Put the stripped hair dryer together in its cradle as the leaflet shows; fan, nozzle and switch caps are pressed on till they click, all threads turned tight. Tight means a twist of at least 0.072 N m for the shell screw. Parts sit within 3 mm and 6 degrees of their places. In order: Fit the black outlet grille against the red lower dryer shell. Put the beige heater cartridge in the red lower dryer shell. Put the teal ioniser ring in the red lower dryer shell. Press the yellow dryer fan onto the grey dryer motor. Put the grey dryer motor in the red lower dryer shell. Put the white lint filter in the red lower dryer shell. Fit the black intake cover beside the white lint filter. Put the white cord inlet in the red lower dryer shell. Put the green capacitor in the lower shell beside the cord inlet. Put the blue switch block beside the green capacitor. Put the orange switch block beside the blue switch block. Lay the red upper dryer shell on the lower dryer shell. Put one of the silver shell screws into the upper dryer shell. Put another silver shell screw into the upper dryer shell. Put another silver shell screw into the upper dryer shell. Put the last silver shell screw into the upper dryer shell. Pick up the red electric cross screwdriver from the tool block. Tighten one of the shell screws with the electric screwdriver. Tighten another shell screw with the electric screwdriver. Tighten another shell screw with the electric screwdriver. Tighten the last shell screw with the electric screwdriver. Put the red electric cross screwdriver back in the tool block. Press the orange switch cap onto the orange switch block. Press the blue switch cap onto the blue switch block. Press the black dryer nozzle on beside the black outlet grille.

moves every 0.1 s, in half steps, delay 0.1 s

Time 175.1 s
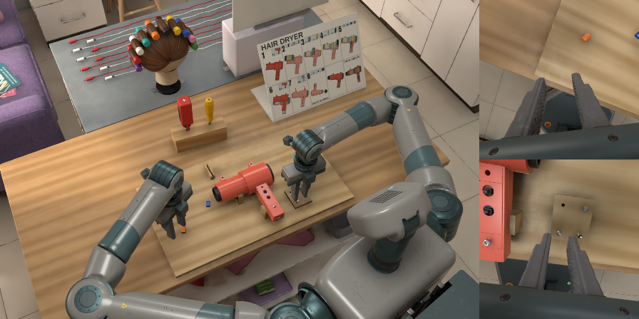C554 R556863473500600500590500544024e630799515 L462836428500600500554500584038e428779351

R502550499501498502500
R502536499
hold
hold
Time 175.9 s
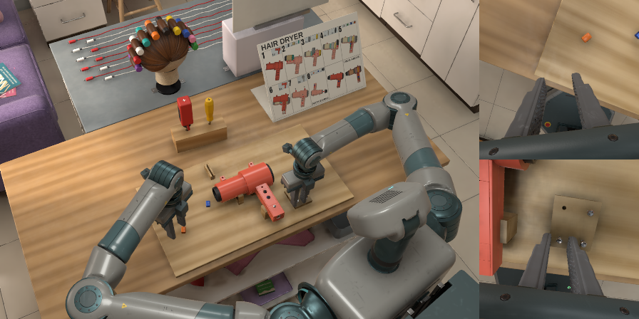C554 R556871473500600500589500545023e631803514 L462836428500600500554500584038e428779351

hold
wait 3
R500480500
R496460499
R474436505
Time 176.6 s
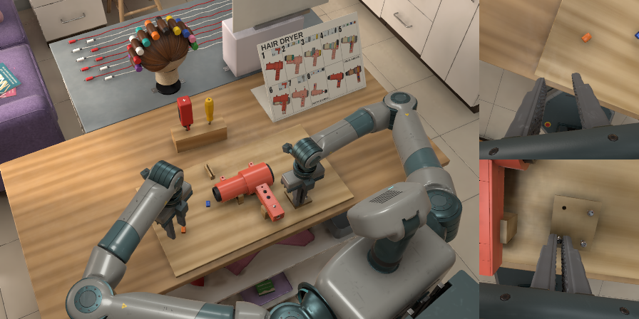C554 R556870474500600500589500545008e630802514 L462836428500600500554500584038e428779351

R450424509
R422422515
R405424519
R393428521
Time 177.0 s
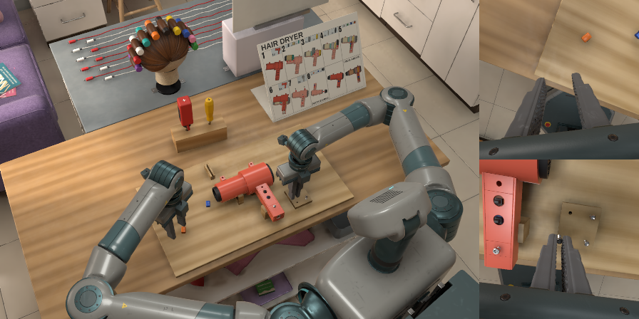C554 R549859475500600500589500545008e621796515 L462836428500600500554500584038e428779351

R390432520
R399450519
R414472516
R443500512
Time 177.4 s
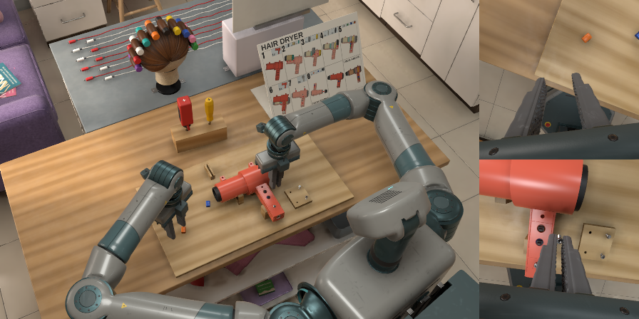C554 R532850478500600499589500545008e607791513 L462836428500600500554500584038e428779351

R470520506
R490524501
hold
hold
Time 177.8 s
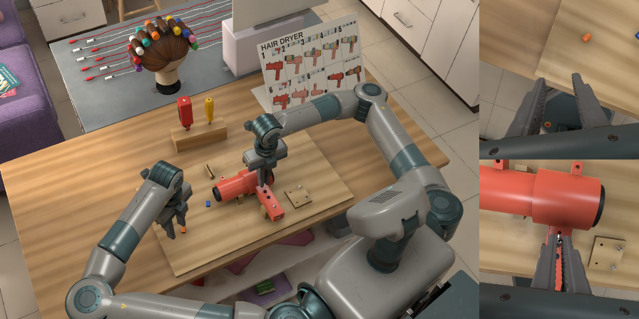C554 R527852480500600500589500545008e605793513 L462836428500600500554500584038e428779351

R502500499
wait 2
R502500499
R502504499
R502508499
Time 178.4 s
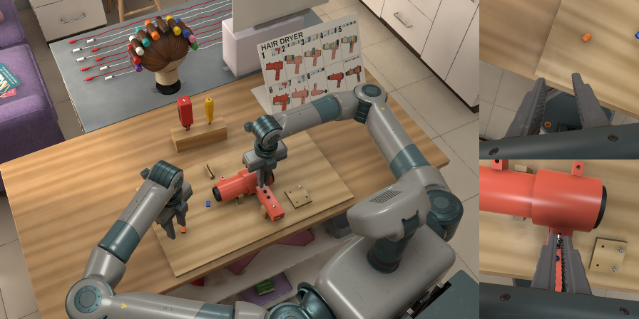C554 R526853480500600500589500545008e605793513 L462836428500600500554500584038e428779351

R502512499
R503512501
R502512499
R502512499
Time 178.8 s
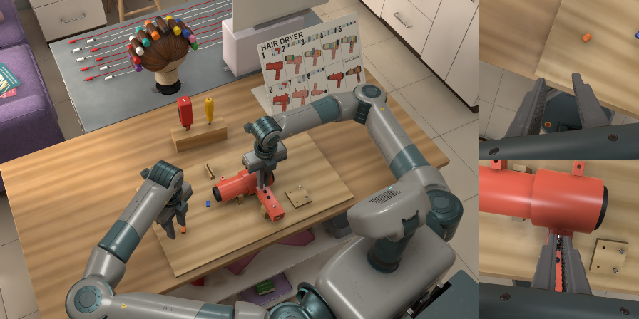C554 R526855480500600500589500545008e605794512 L462836428500600500554500584038e428779351

R504512499
R504514499
R504512499
R502510499
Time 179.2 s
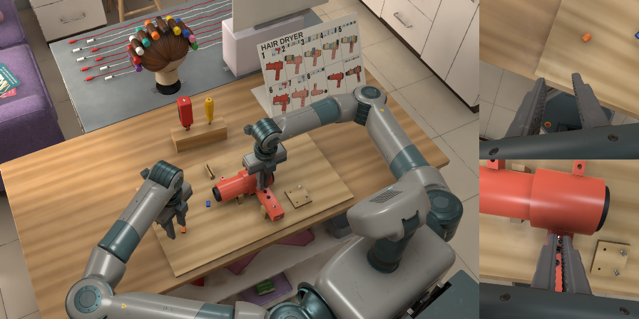C554 R526857480500600500589500545008e605796512 L462836428500600500554500584038e428779351

hold
hold
R502500499
hold
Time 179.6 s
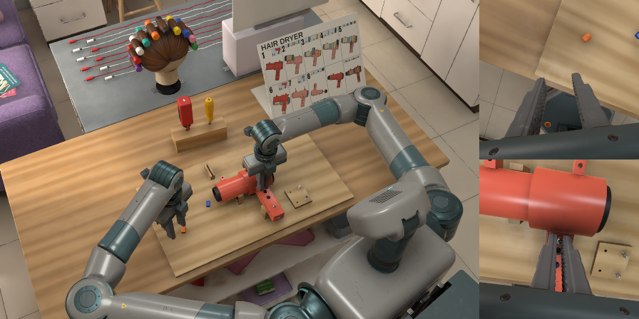C554 R526858480500600500589500545008e605796512 L462836428500600500554500584038e428779351

hold
R502498499500502500513
hold
hold
hold
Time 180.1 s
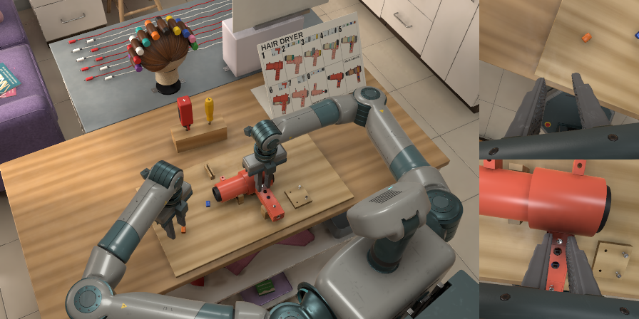C554 R526858480500600500590500544021e605796512 L462836428500600500554500584038e428779351

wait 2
R502486499
R502468499
R516450503
R541442509
R572448519500500500503e567466516
